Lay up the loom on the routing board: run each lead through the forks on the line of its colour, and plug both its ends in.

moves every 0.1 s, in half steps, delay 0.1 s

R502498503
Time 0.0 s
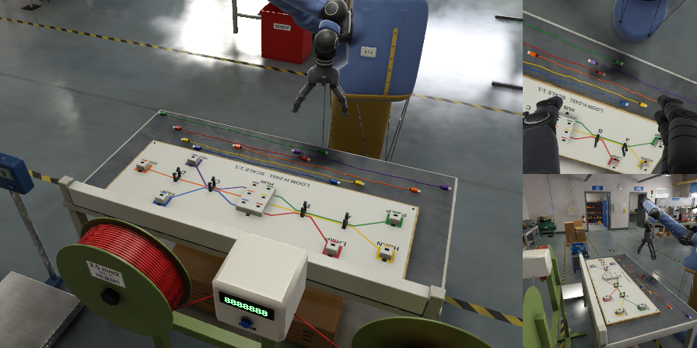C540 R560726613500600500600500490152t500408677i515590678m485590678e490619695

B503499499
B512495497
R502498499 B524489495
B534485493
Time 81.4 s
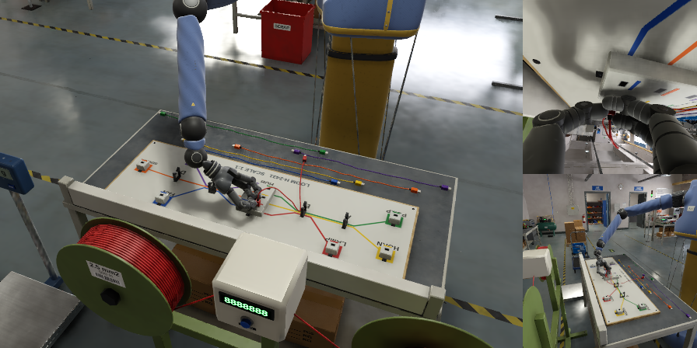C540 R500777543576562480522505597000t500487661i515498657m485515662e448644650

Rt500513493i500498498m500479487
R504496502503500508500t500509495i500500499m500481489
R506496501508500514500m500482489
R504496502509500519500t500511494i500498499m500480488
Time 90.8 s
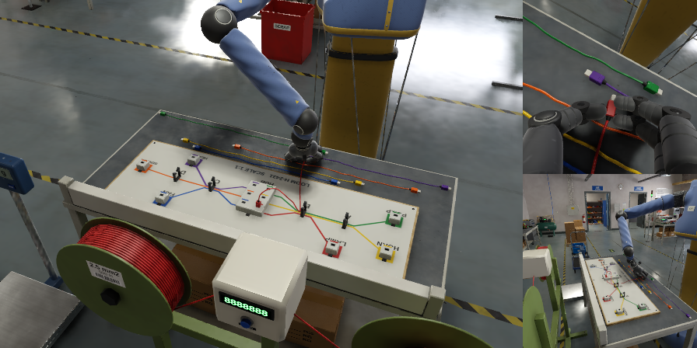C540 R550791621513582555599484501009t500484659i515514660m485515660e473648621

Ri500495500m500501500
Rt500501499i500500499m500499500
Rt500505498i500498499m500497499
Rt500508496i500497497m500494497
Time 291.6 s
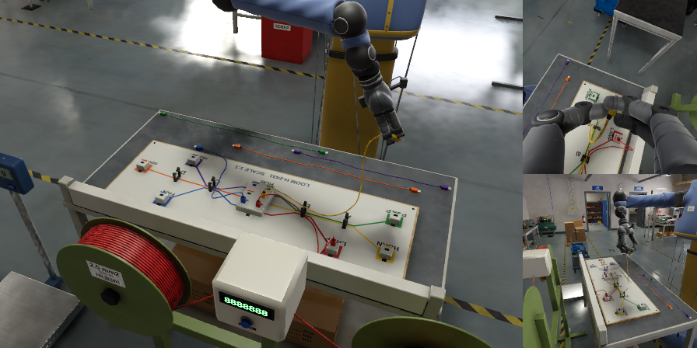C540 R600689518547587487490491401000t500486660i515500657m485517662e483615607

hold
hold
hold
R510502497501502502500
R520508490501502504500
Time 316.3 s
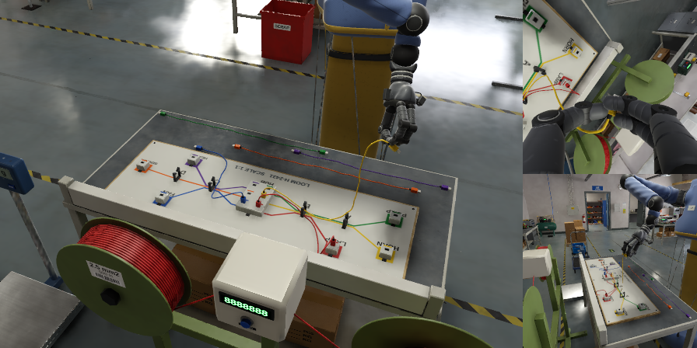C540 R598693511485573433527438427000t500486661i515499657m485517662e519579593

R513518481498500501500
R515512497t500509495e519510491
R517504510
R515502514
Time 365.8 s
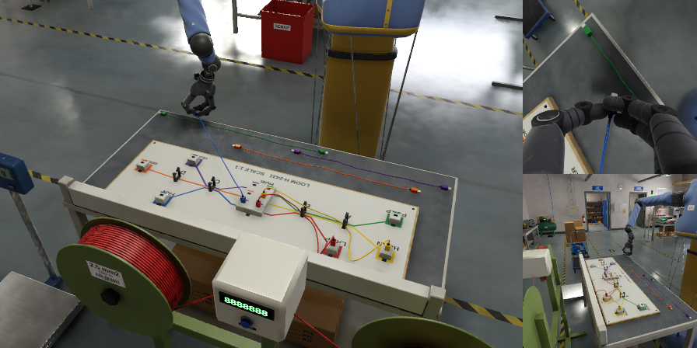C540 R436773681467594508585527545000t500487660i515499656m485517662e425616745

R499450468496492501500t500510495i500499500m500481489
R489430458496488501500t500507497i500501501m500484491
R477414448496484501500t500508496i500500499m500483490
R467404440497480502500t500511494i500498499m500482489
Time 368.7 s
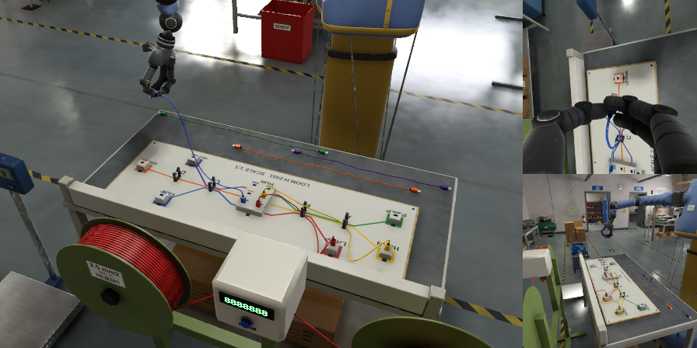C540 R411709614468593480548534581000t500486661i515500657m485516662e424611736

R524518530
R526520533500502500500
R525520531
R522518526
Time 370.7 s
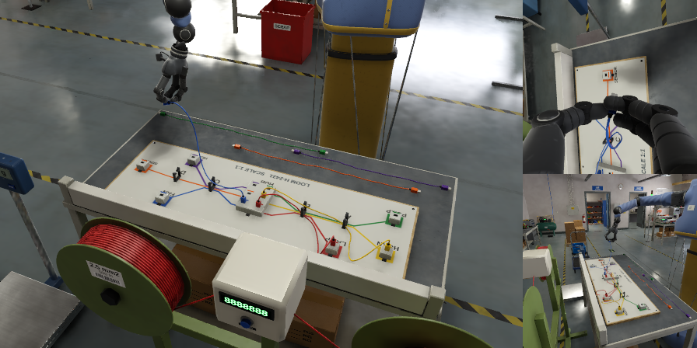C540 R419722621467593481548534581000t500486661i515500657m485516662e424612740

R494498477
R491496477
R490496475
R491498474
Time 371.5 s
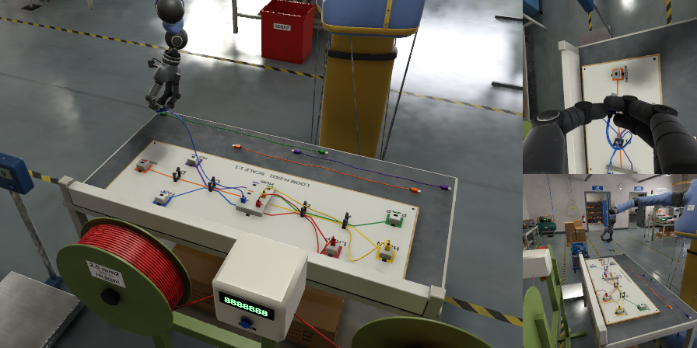C540 R414722609468593481548534581000t500486661i515500657m485516662e423613730

R495498486
hold
hold
hold
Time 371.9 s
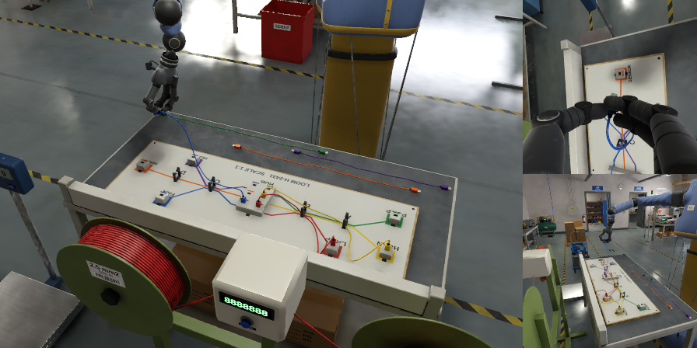C540 R412722606467593481548534581000t500486661i515500657m485516662e423614727

hold
R503496500
hold
hold
hold
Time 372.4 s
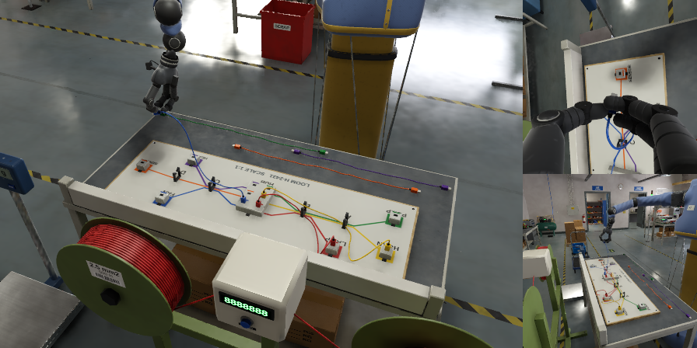C540 R412722606467593481548534581000t500486661i515500657m485516662e423614726

hold
R502496503
hold
R502496503
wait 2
R498496494
R493496483
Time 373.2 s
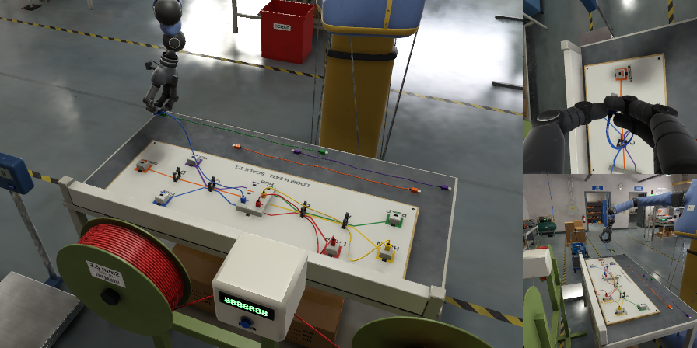C540 R412722606467593481548534581000t500486661i515500657m485516662e423614727

R486496473
R483496466
R479496464499502498500
R480496462
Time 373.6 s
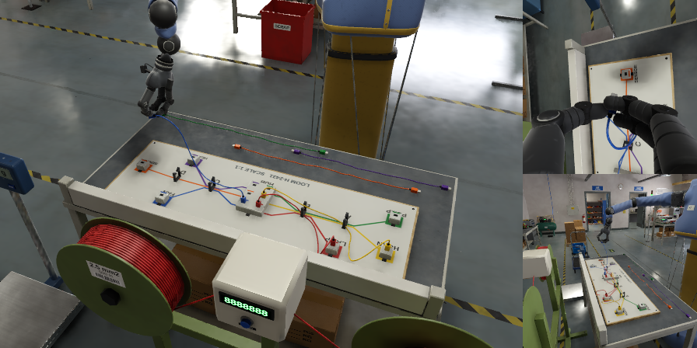C540 R408722600468593481548534581000t500486661i515500657m485516662e423615722

R480496462500500500500
R480496462
R480496462
R483496463
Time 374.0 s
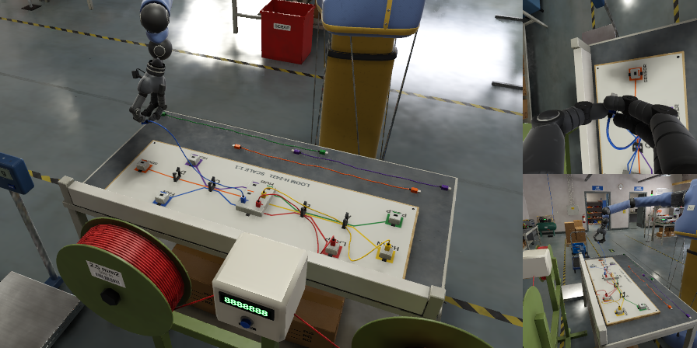C540 R403722591468593481549533581000t500486661i515500657m485516662e424616714

R485496462
R483498463
R488498469
R492496479
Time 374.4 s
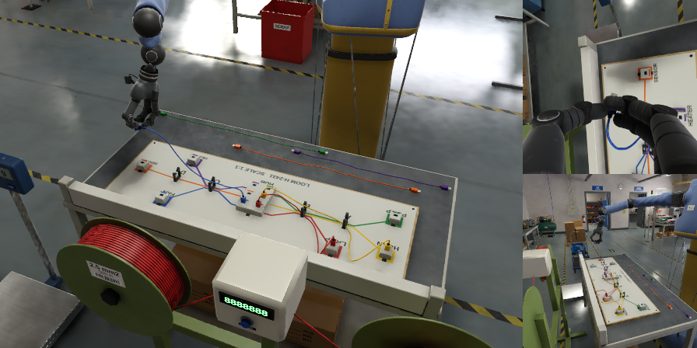C540 R399723583469593481549533581000t500486661i515500657m485516662e424617706

R497494490t500507496
hold
Rm500484490
hold
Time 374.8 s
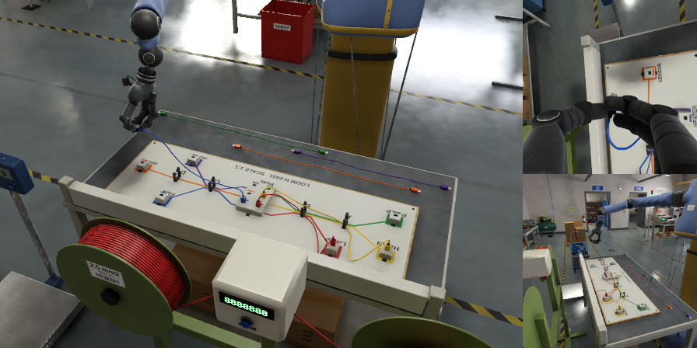C540 R398723580468593481548533581000t500486661i515500657m485516662e425618703

hold
R504500502
R507504503
R511508502502500499500
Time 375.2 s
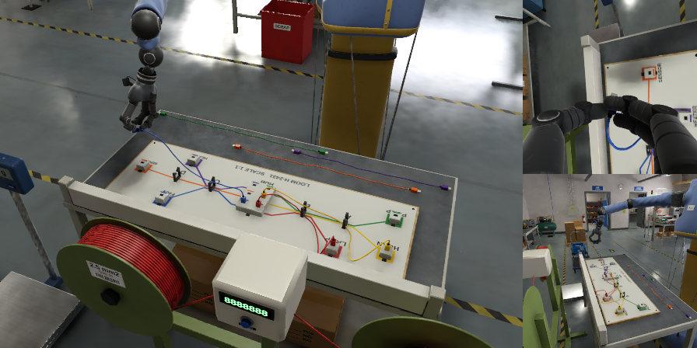C540 R398723580468593481548533581000t500486661i515500657m485516662e425618703

R517514503503500498500
R518518504504500499500e503504480
R520520508504500499500e503502483
R523518511506500498500
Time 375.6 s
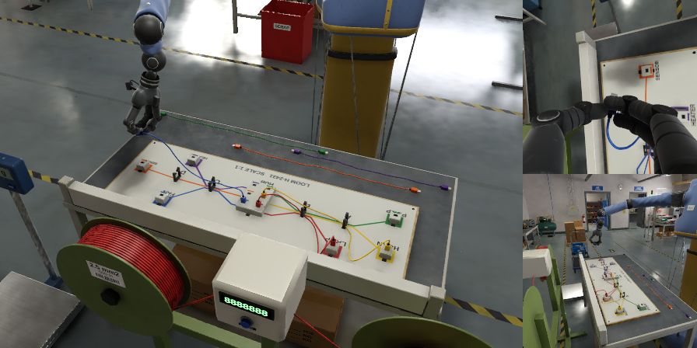C540 R401727581469594483549531582000t500486661i515500657m485516662e425618701

R522514514506500498500
R523512518505500496500
R522510524505500496500
R522506524
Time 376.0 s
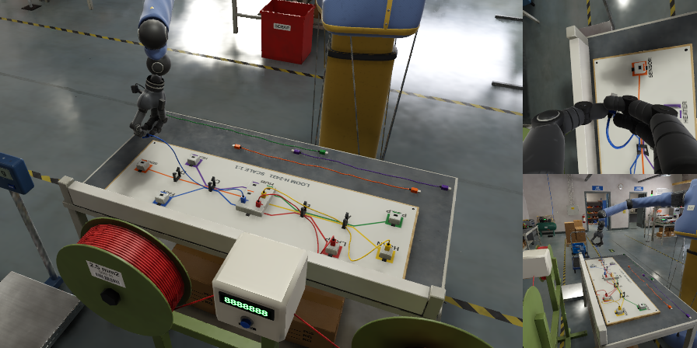C540 R405731584471595487549527583000t500486661i515500657m485516662e425619699

R519504519504500499500
R513502515
R511502509
R506500505502500499500
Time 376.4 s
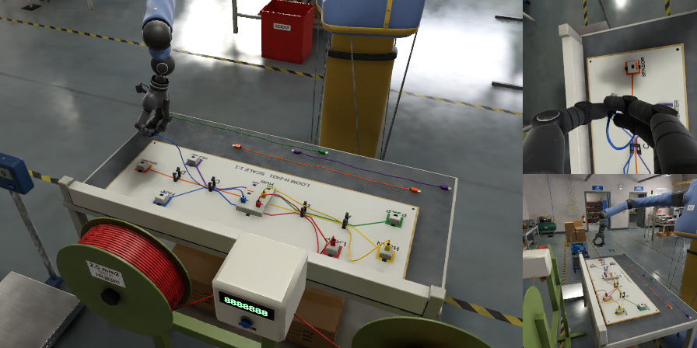C540 R408733587471595489549524584000t500486661i515500657m485516662e425619700

hold
hold
hold
hold
R501496492496504498500
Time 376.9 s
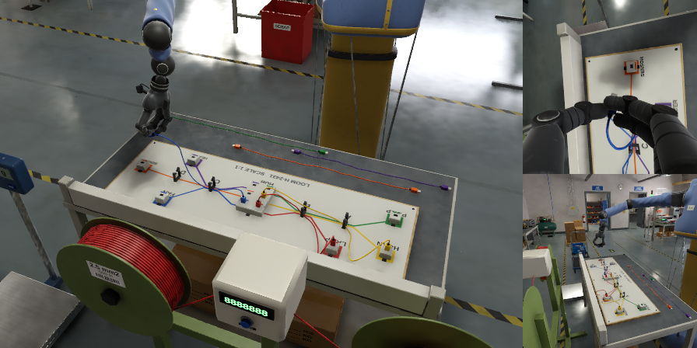C540 R408733588472595490549524584000t500486661i515500657m485516662e425619700

R498498477491510494500
R492502459487518489500
R487504441482526486500
R484506423475534483500t500508496m500483489
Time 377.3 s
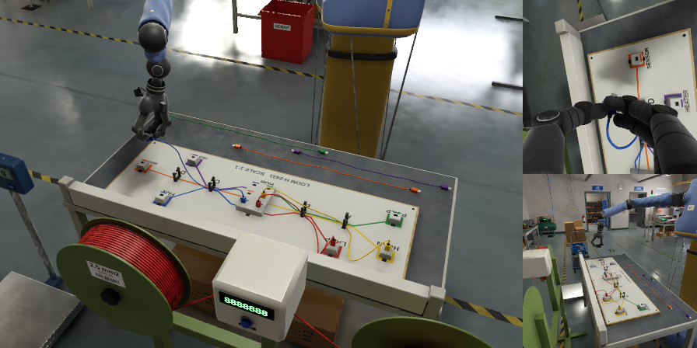C540 R407734580476596486559526576000t500486661i515500657m485516662e426620698

R483510416473538480500t500510495i500498499m500481488
R487512421471540481500t500512493i500497498m500480487e509518469
R493516433470540480500t500513492i500496497m500479486
R503522453470540480500t500515491i500495496m500478485
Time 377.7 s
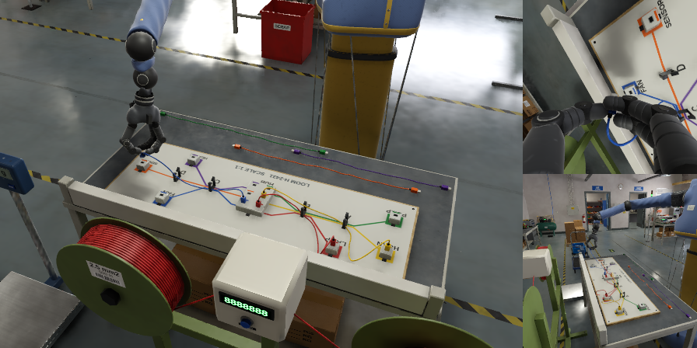C540 R403738562485595473582528551000t500486661i515499657m485516662e428624691

R513530473470540480500t500516490i500494496m500477484
R524536492469540481500
R529542506469538481500
R531544512468538479500
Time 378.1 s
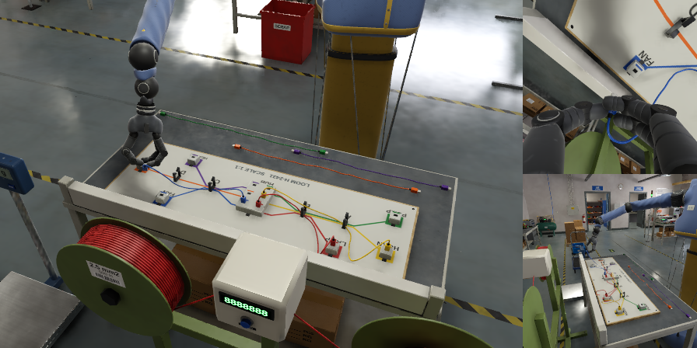C540 R407745556489590458596521518000t500486661i515499656m485516662e427628694

R529542513469540478500
R525540517470540480500
R521542519472536481500
R515542521475530483500
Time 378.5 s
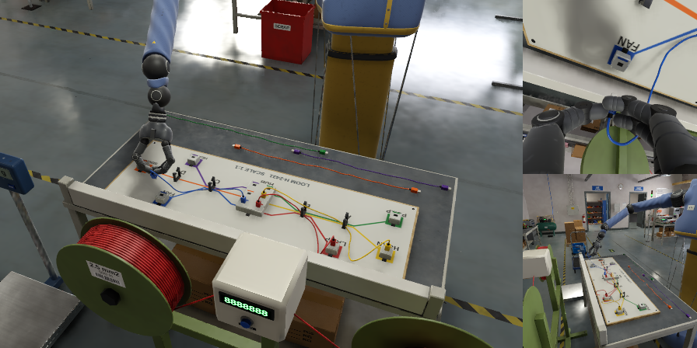C540 R412755558487582444599506486000t500486661i515499656m485516662e426633704

R511540519481524487500
R507536513487516492500
R505532506492508496500
R505522504t500513493i500497498m500479486
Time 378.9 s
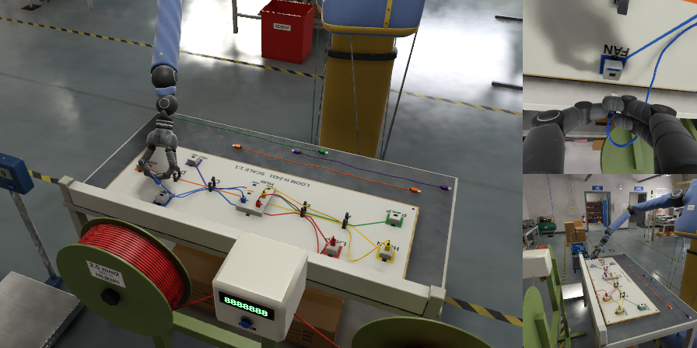C540 R413764561485576437596495471000t500486661i515498656m485516662e427637708

R502514503t500510495i500500499m500481488e502508486
R502504503t500507496i500502500m500484490
hold
hold
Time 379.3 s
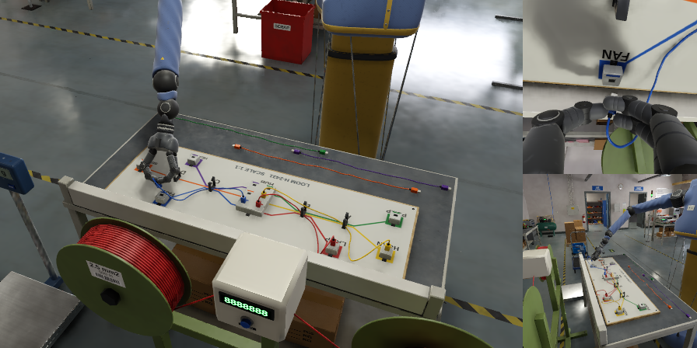C540 R414768561485575436595494471000t500486661i515500656m485516662e427638707

hold
hold
R501502502
R504508502500500503500
R505516504502498506500
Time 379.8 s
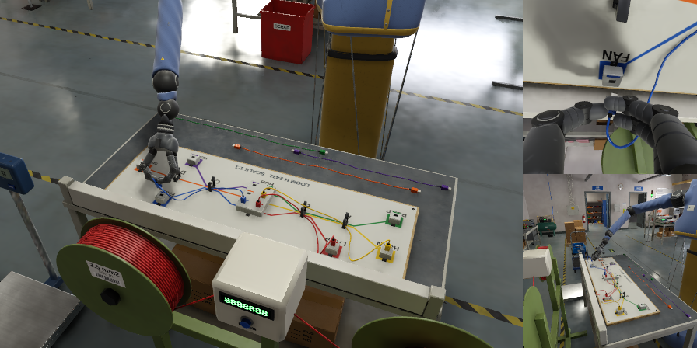C540 R413769561485575436595494471000t500486661i515501656m485516662e427638707

R506522505502498506500
R505518504502498506500
R504512502
R504504502
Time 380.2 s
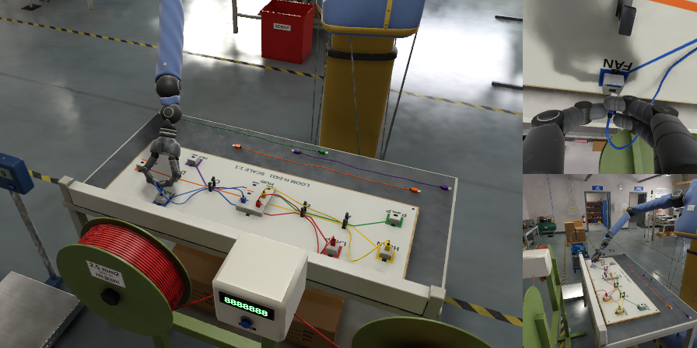C540 R414773562483576437596499472000t500486661i515501656m485516662e428641705

hold
hold
hold
R501496502
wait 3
R497496502501500502500
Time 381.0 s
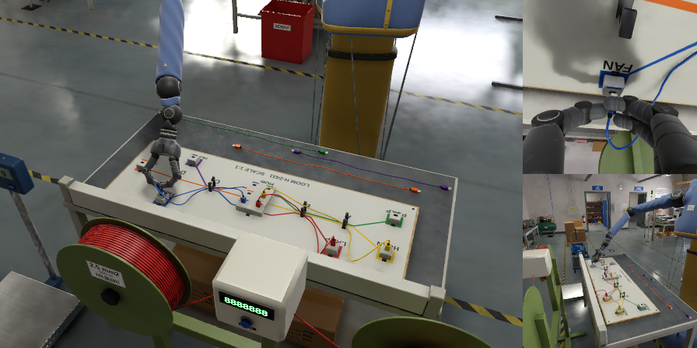C540 R414774562482576437596499472000t500486661i515501656m485516662e428641705

R492496503
R492496503501498502500
R494498502
hold
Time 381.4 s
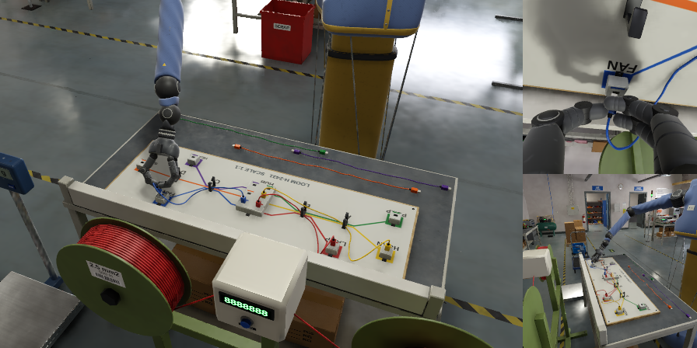C540 R412774562482576437596500473000t500486661i515501656m485516662e428641705

R503500500
R503500500
R503500500
R502500503
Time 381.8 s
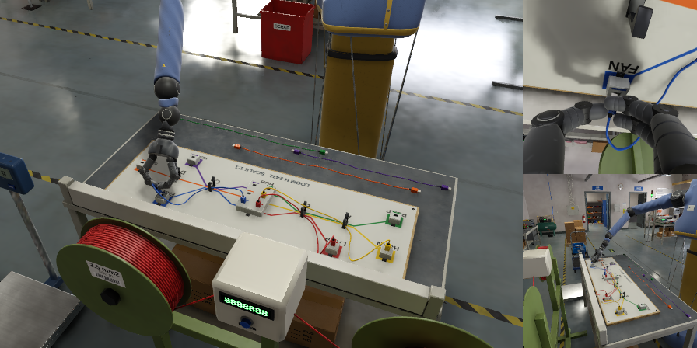C540 R412775562482576438596500473000t500486661i515501656m485516662e428642704

R501496502
Rt500508496i500499500m500483489
R503496500
hold
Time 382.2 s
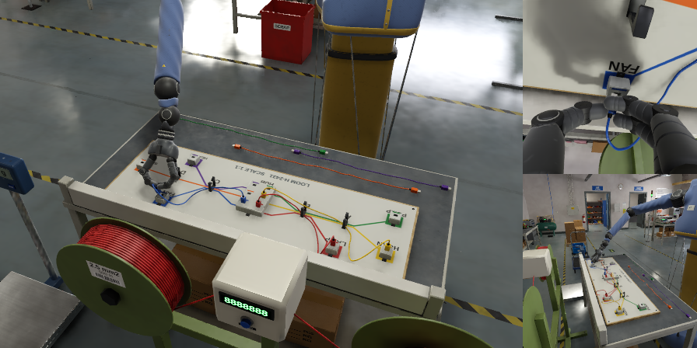C540 R412775562482576438596500473000t500486661i515500656m485516662e428642704

hold
hold
R504496502m500483490
R508496501m500484490
R513496501498502501500
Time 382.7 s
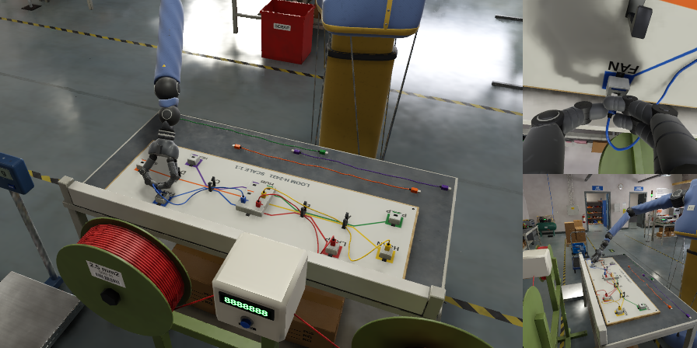C540 R412775562482576438596500473000t500486661i515500657m485516662e428642704

hold
R504498499500500500500
R499498498
R496498498
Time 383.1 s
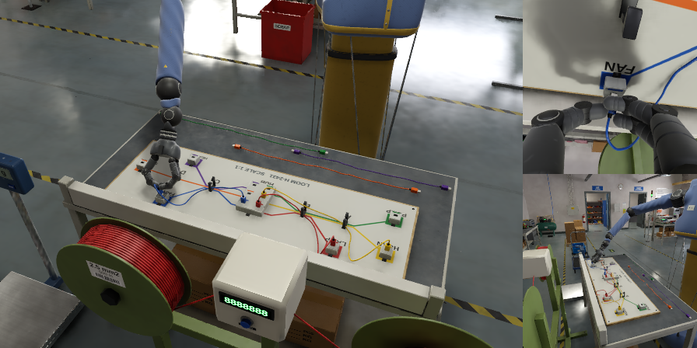C540 R413775561482576437596500472000t500486661i515500657m485516662e428642704

R494496499
R494496499500500503500
R501498502495504511500
R508500504491506519500
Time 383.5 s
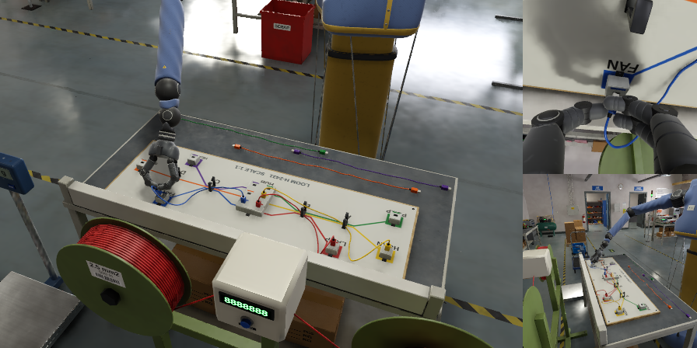C540 R412775560480575437596501472000t500486661i515500657m485516662e428643703

R509500506491500519500m500483490
R508498504493490515500t500511494i500498499m500482489
R507500503495484514500t500512493i500497498m500481488
R507500503495486514500t500514492i500496498m500479487
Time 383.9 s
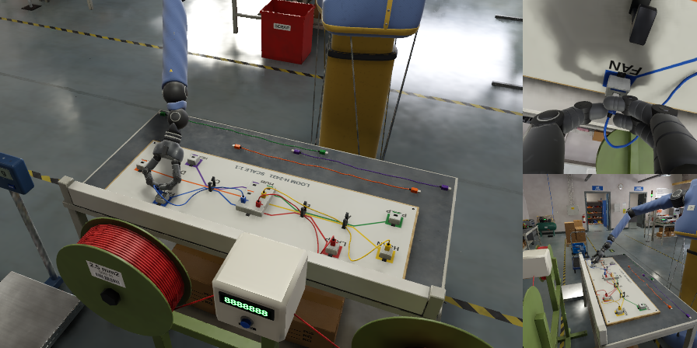C540 R413776561474569432596512474000t500486661i515500657m485516662e428644705

R508500504493500510500t500516491i500495497m500478486
R509500506490512510500t500517489i500494496m500477485
R509502506490506507500
R506502505494496505500
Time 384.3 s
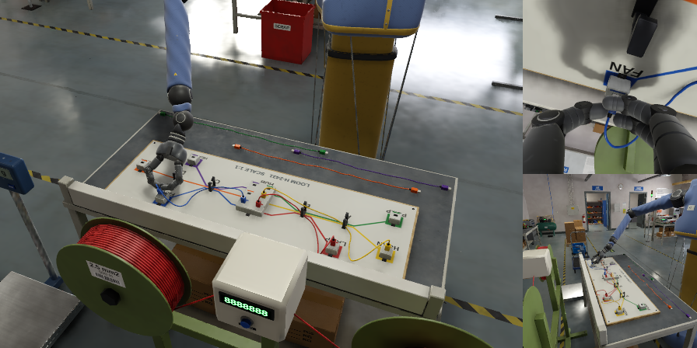C540 R414776561468563429595518473000t500486661i515498656m485516662e429646705

R502500503497494502500
hold
hold
R505498506502502499500
